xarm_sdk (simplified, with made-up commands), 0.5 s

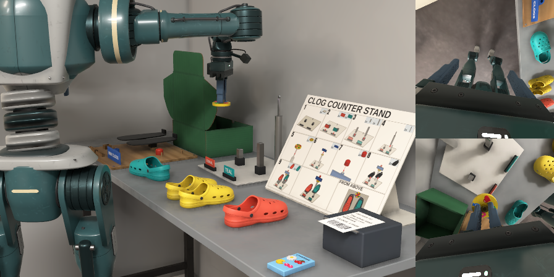R 403 -473 1034, 1 2 -100, -96 28 -1, 16. L 271 51 1077, 0 0 -100, 0 -100 0, 110. Base. Camera -1431 -455 1294, 98 1 -21, 1 -100 -1
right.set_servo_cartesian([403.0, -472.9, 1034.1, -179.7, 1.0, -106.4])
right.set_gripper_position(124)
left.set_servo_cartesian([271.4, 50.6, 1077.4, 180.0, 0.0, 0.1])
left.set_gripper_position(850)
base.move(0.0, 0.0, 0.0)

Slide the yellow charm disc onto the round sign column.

right.set_servo_cartesian([391.1, -623.9, 1078.1, -179.5, 0.4, -83.9])
right.set_gripper_position(2)
left.set_servo_cartesian([271.5, 50.6, 1077.4, 180.0, 0.0, 0.1])
base.move(0.1, 0.2, 0.0)
